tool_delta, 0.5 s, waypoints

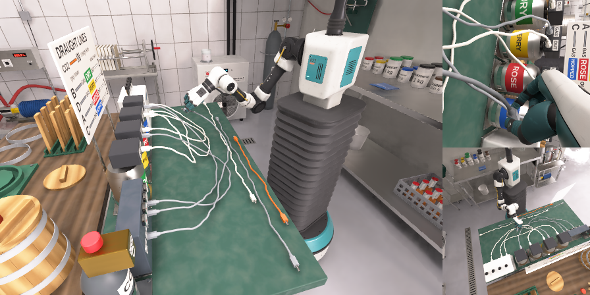R -168 462 1022, -64 72 28, -40 0 -92, 5, tips 15 32 124, 16 59 125, 6 45 63, -10 43 56, -22 41 51. Base. Camera 1444, 0 56 83, 100 1 0

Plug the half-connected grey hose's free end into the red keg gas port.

R451626454459500459495t505533485i507469484m500500500r500500500l500500500
